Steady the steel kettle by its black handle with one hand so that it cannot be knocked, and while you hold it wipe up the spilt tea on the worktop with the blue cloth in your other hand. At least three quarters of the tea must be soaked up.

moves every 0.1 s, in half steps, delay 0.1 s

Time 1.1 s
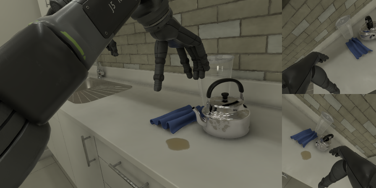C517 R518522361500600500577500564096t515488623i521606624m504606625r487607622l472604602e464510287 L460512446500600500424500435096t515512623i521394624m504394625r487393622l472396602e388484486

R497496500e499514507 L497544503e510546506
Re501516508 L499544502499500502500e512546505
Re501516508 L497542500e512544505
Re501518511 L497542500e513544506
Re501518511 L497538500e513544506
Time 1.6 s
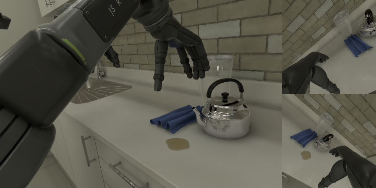C517 R518521361500600500577500564096t515488623i521606624m504606625r487607622l472604602e464514289 L460524446499600499424499435096t515512623i521394624m504394625r487393622l472396602e390496489

Re502520513 L497538500e513542506
Re502518513 L497534500e512538505
R497498500e504518511 L497532500e512534505
R497500500e502516510 L497526500e510530503
Re501514508 L496522499e509524502
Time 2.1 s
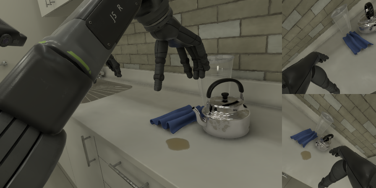C517 R518521361500600500577500564096t515488623i521606624m504606625r487607622l472604602e464518292 L461533446500600499424499435096t515512623i521394624m504394625r487393622l472396602e393506490

L496516499e506518502
R499498502 L496510499501500498500e504512501
Le502506501
L496502499
hold
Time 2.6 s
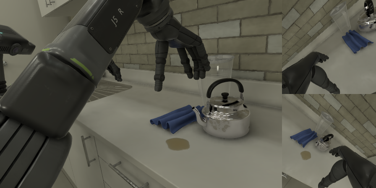C517 R518522361500600500577500564096t515488623i521606624m504606625r487607622l472604602e464519294 L460537446500600500424500435096t515512623i521394624m504394625r487393622l472396602e394508491

hold
hold
hold
R502498510500494497500t500504501i500497501m500496500r500496500l500497502 L508502499498504499500t500497501i500503501m500504500r500504500l500503502e500496497
R510496519498488493500t500509501i500491501m500491500r500491500l500493504 L522508495498508499500t500491501i500509501m500509500r500510500l500507504e496486492
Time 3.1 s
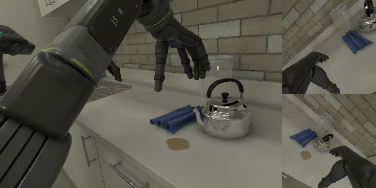C517 R518522362500600500576500565096t515489623i521605624m504606625r487606622l472604603e464519294 L461537446500600499423500436096t515512623i521395624m504395625r487394622l472396603e394508491

R521496534496478489500t500511501i500489501m500488500r500488500l500491504 L542514494497514497500t500488501i500511501m500512500r500512500l500509504e499482486
R531496544495470488500t500513500i500488500m500488500r500488500l501491504 L557518491495520496500t500488500i500512500m500512500r500512500l501509504e510494485
R535496551494464485500t500512500i500489500m500488500r500488500l501492503 L569522490495524496500t500489500i500511500m500512500r500512500l501508503e526516488
R536496554494464485500t500512500i500489500m500488500r500488500l500491502 L572524490497524495500t500496500i500501500m500502500r500506500
R535496551496464483500t500512500i500489500m500488500r500488500l500491501 L571524487495524493500t500486500i500507500m500504500r500506500l500506501
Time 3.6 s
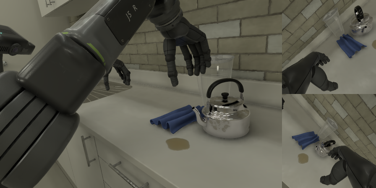C517 R527521373512599497556496583064t515507624i521586626m504587625r488587622l473590609e467512301 L476542443502600496413500450068t515495624i521412626m504412625r488412622l473409608e398509487

R535496551496464483500t500506500i500495500m500495500r500495500l500493500 L571522487495524493500t500497500i500502500r500502500
R535496551496464483500t500504500i500495500m500495500r500495500l500494500 L568522487495522496500t500497500i500504500m500505500r500503500l500503500
R534496552496464483500t500499500i500499500m500499500 L570522488495522496500t500496500i500502500m500502500r500502500
R535496551494464482500t501511499i500493499m500496499 L570524488494524495500t501477497i500511499m500505499
R535496551494464482500t500501500i500498500m500498500 L570522488495524493500t500501500i500501500m500502500e531520469
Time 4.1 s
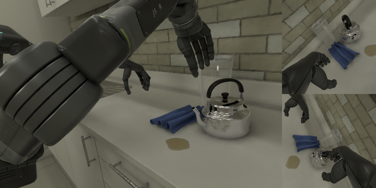C517 R538521386527596498525495597048t515515624i521578625m504579625r488578622l472580609e473507312 L496549440504600491405501470051t515483624i521418625m504415625r488416622l473414609e407518483

R535496551494464485500t500510499i500494500m500496500 L570522488495524493500i500499500e533518465
R534496550494464485500t499497500i500502500m500500501 L571520487495524493500
R534494550496466483500 L568522487495522493500
R534496547496466483500i500503500m500501500 L564520486497522495500e535526446
R526496538496472486500 L550514490498518496500e528516448
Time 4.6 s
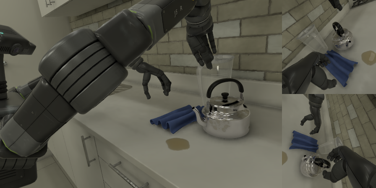C517 R549520400540592505493498600045t515517624i521577625m504577626r488578622l472580609e480505327 L515555436505599486401504491058t515490625i521417626m504416625r488416622l473414609e416524472

R516496524496482492500 L532508493498510496500
R505498512498490496500 L513504498498504499500
L502496501498502499500
hold
hold
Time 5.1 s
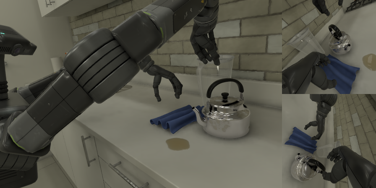C517 R551520403543590507483500599045t515517624i521577625m504577625r488578622l472580609e482505332 L520556435505599485400505496058t515490625i521417625m504416625r488416622l473414609e419526467

R497498500
hold
R496496502
L494496500
hold
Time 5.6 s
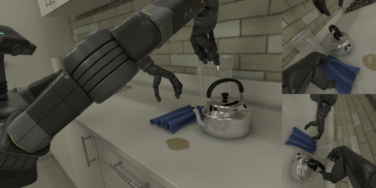C517 R551520403543590507484500599045t515517624i521577625m504577625r488578622l472580609e482505332 L520557435506599485400505496058t515490625i521417625m504416625r488416622l473414609e419526467

L494496500
hold
hold
R498508506 L493510499
R502522513 L491524498
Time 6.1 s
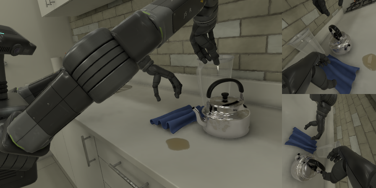C517 R551520403543590507484500599045t515517624i521577625m504577625r488578622l472580609e482505332 L519556435506599485400505496058t515490625i521417625m504416625r488416622l473414609e419526468

R509542521 L488546498
R513554524t500503500i500497500m500497500r500497500l500496500 L487562500
R514556520i500499500m500499500r500496500 L490566499
R515548513501502498500t501508499i500496499m500498499r500494500l500494500 L491558498
R515538507t500504500i500496500m500496500r500496500 L493546499
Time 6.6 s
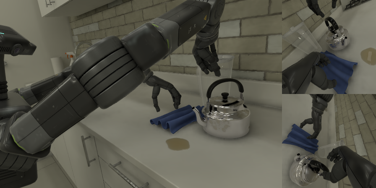C517 R555532408542590507484500599041t515519624i521576625m504575625r488575622l472576609e486510333 L518570435506599485400505496058t515490625i521417625m504416625r488416622l473414609e418532474

R513532503t500503500i500496500m500495500r500495500l500494500 L493536499
R507520501t500502501i500497501r500495500l500495500 L496522499
R503510500i500496500m500495500r500495500l500495500 L497512500
R499502502t500503500i500495500m500495500r500495500l500495500
Rt500504500i500494500m500495500r500495500l500495500 L497500500
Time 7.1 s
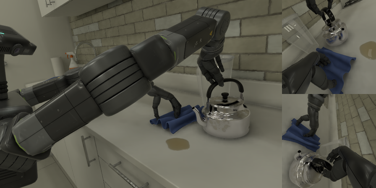C517 R558539409543590507484500599030t515524624i521570625m504569625r488567622l472569609e487512333 L517578435506599485400505496058t515490625i521417625m504416625r488416622l473414609e418535475

Rt500505500i500495500m500495500r500495500l500495500
Ri500495500m500495500r500495500l500495500
Rt500505500i500494500m500495500r500495500l500495500
Rt499500500i500495500m500499500r500495500l500495500
R496496499r500494500l501495500
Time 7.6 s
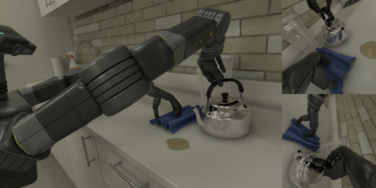C517 R558539409543590507484500599019t515528625i521561626m504563626r488559622l472560609e487512333 L517578435506599485400505496058t515490625i521417625m504416625r488416622l473414609e418535475

Rt501509498i500497499m500497499r500498500l501498500
Rt502518495i500494497m500495498
Rt502524493i500491497m500494498r500499499l500501500
Rt502522493i499491497r500497499
Ri499490497m500494498r500496498
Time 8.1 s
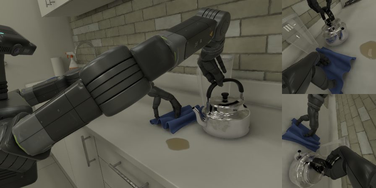C517 R558539409543590507484500599016t515530625i521561625m504562625r487558622l473558609e487512333 L517578435506599485400505496058t515490625i521417625m504416625r488416622l473414609e418535475

Rl500499500
L496500502
Rr501497499 L496502502
L497504500
L497504500t500497500i500503500m500503500r500503500l500504500
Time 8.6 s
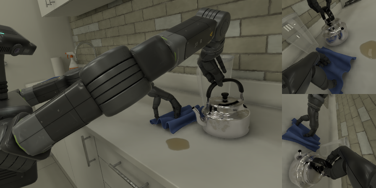C517 R558539409543590507484500599016t515530624i521561625m504562625r487557622l473557609e487512333 L517578435506599485400505496058t515490625i521417625m504416625r488416622l473414609e418536475

L496504499t500495500i500505500m500505500r500505500l500506500
Lm500505500r500505500l500506500
L497504500t500495500i500505500m500505500r500505500l500506500
Lt500495500i500505500m500505500r500505500l500506500
Li500505500m500505500r500505500l500506500
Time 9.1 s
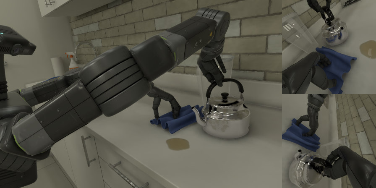C517 R558539409543590507484500599016t516530624i521561626m504562625r487557622l473557609e487512333 L517579435505599485400505496050t516487624i521423626m504423625r488422622l473422609e418536475

Lt499495500i500506500m500505500r500505500l500506500
Lt499495500i500506500m500505500r500505500l500505500
Lt499495500i500506500m500505500r500505500l500505500
Lt499495500i500506500m500505500r500505500l500505500
Lt500494500i500506500m500505500r500505500l500505500
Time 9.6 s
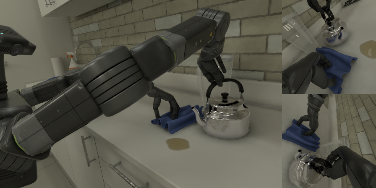C517 R558539409543590507484500599016t516530624i521561626m504562625r487557622l473557609e487512333 L517579435505599485400505496037t515483625i521432626m504430625r488430622l473431609e418536475

Lt500494500i500506500m500505500r500505500l500505500
Lt500494500i500506500m500505500r500505500l500505500
Lt499494500i500506500m500505500r500505500l500505500
Rt500520493i500489496m501493497 Lt499494500i500506500m500505500r500505500l500504500
L497504500t499494500i500506500m500506500r500505500l500505500
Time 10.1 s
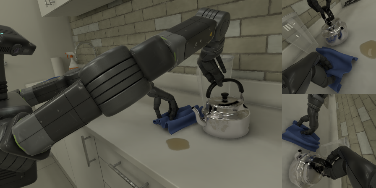C517 R558539409543590507484500599016t516530624i521561626m504562625r487557622l473557609e487512333 L517579435505599485400505496020t516476625i521442626m504439626r488439622l472439609e418536475

Lt499493500i500506500m500506500r500505500l500505500
Lt499493500i500507500m500506500r500505500l500505500
Lt499493500i500507499m500506500r500505500l500505500
Lt500493499i500506498m500506499r500505500l500505500
Lt500493500m500506500r500505500l500505500
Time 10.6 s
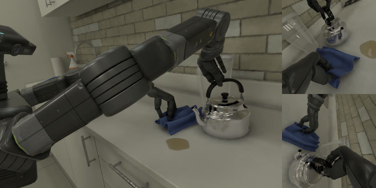C517 R558539409543590507484500599016t516530624i522560625m505562625r488557621l473557609e487512333 L517579435506599485400505496003t515467625i521451625m504448626r488446622l472447609e418536475

Lt500493500m500506500r500505500l501504500
Lt501490497i499505498m500502498r500505500
Lt503470487i498516493m501508495
Lt506455474i496526487m501514492
Lt507451470i496529484m501515492
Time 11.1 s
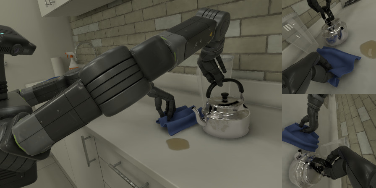C517 R558539409543590507484500599016t516530624i522560625m505562625r488557621l473557609e487512333 L517579435506599485400505496000t515464625i521450625m505450625r488453622l473451609e418536475

hold
Lt508452469m501515491
hold
hold
hold
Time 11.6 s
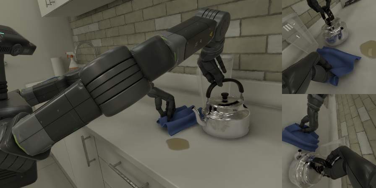C517 R558539409543590507484500599016t516530624i522560625m505562625r488557621l473557609e487512333 L517579435506599485400505496000t515463624i522451625m503451625r488453622l473451609e418536475

L496486499497500497500t508453470
L494472495494500492500
L493448489490502487500
L493430484487504481500
L492420472482504477500
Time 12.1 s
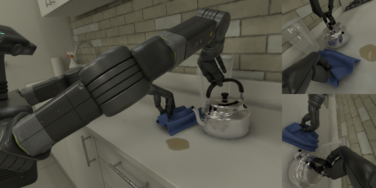C517 R558539409543590507484500599016t516530624i522560625m505562625r488557621l473557609e487512333 L517572433512597480401512497000t514462624i522451625m503451625r488453622l473451609e415533479

L492422459481504476500
L491424445481504473500
L492430433479504472500
L491444424481504473500
L492460420482504477500
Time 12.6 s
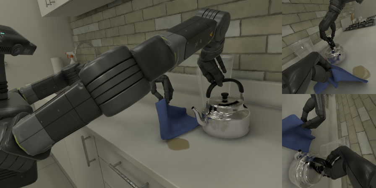C517 R558539409543590507484500599016t516530624i522560625m505562625r488557621l473557609e487512333 L517551417535586462407536496000t514462624i522451625m503451625r488453622l473451609e413529481

L493480415487504481500
L492496417489504485500
L489518433491502489500
L485536456494500492500
L480556483
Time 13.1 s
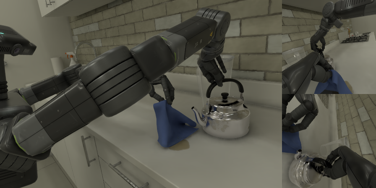C517 R558539409543590507484500599016t516530624i522560625m505562625r488557621l473557609e487512333 L515552399544577454412547494000t514462624i522451625m503451625r488453622l473451609e417534476

L477566502
L476568513
L471566515500502500500
L469560515
L469552515
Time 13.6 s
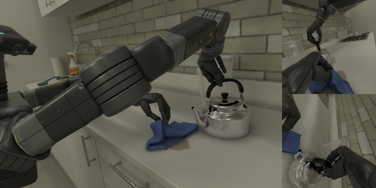C517 R558539409543590507484500599015t516530624i522560625m505561625r488557621l473557609e487512333 L509569401544577453412547494000t514462624i522451625m503451625r488453622l473451609e415548483

L474540512
L481526507
L489512504
hold
hold
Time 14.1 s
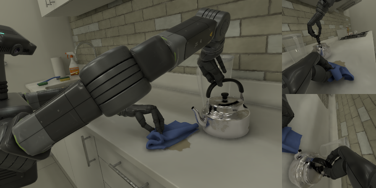C517 R558539409543590507484500599015t516530624i522560625m505561625r488557621l473557609e487512333 L505576403544577454412547494000t514462624i522451625m503451625r488453622l473451609e413553486

hold
hold
hold
hold
hold
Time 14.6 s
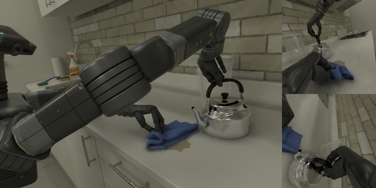C517 R558539409543590507484500599015t516530624i522560625m505561625r488557621l473557609e487512333 L505576403544577454412547494000t514462624i522451625m503451625r488453622l473451609e413553486

L494498495
L488502480
L481504460
L475504442
L475506437
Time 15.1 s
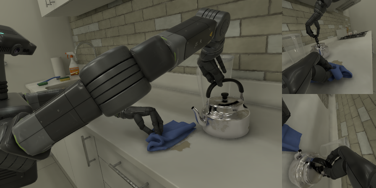C517 R558539409543590507484500599015t516530624i522560625m505561625r488557621l473557609e487512333 L503577397544577454412547494000t514462624i522451625m503451625r488453622l473451609e415555482

L482506443
L503504471
L529504509
L550502537
L560504550
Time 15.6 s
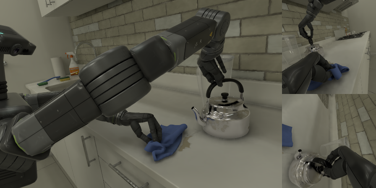C517 R558539409543590507484500599016t516530624i522560625m505561625r488557621l473557609e487512333 L506577391544577453412547494000t514462624i522451625m503451625r488454621l473451609e418555477

L563502546
L564502533
L557502507
L543502476
L519502450
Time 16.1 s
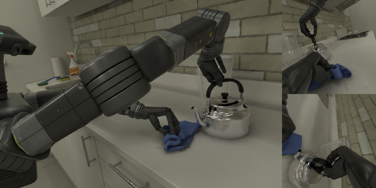C517 R558539409543590507484500599015t516530624i522560625m505561625r488557621l473557609e487512333 L521577395544577453412547494000t514462624i522451625m503451625r488454621l473451609e421552471

L493502434
L470502433
L454502440
L444502461
L442502488
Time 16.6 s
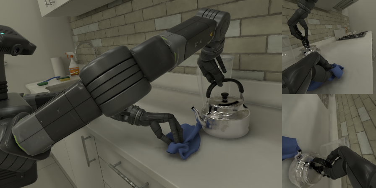C517 R558539409543590507484500599015t516530624i522560625m505561625r488557621l473557609e487512333 L515577381544577454412547494000t514462624i522451625m503451626r487452622l473451609e423555465

L459502518
L486500541
L516502555
L539502562
L553502558
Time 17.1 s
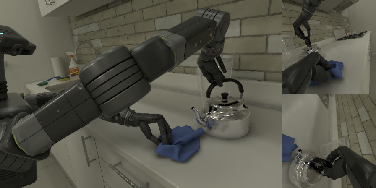C517 R558539409543590507484500599016t516530624i522560625m505561625r488557621l473557609e487512333 L513577389544577453412547494000t514462624i522451625m503451625r488454621l473451609e420554472

L562502547
L552502523
L531502495
L502502467
L473502448
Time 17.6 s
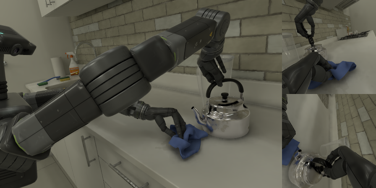C517 R558539409543590507484500599015t516530624i522560625m505561625r488557621l473557609e487512333 L523577391544577454412547494000t514462624i522451625m503451625r488454621l473451609e422551467

L454502440
R496494499 L447502439
L444502458
L441502487
L446502520
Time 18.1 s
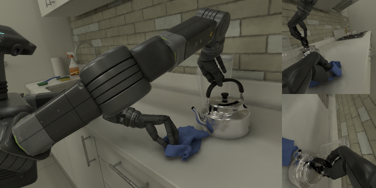C517 R558539409543590507484500599015t516530624i522560625m505561625r488557621l473557609e487512333 L510577380544577454412547494000t514462624i522451625m503451626r487451623l473451609e422555467

L460502545
L485502558
L514502564
L535502564
L546502557
